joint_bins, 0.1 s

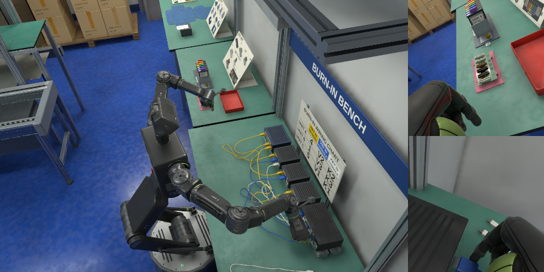R joints 99 67 -119 83 -127 80 -44, 498 -584 78, 29 -11 -95, -24 -97 4, 7, tips 15 32 124, 16 62 125, 7 45 63, -10 43 56, -22 41 51. L joints 125 64 -129 118 -111 101 -38, 427 404 171, 17 1 -99, 1 -100 0, 9, tips 15 -30 124, 15 -64 125, 6 -43 74, -10 -41 66, -21 -39 60. Torso joints 385. Base. Camera -103 -1103 1498, 21 68 -70, 93 -37 -8

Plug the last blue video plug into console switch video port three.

128 127 128 127 128 127 128 0 129 128 129 128 128 128 128 128 128 128 128 128 128 128 128 128 128 128 128 128 128 128 23 128 128 128 128 128 128 128 128 128 128 128 128 128 128 128 128 128 128 128
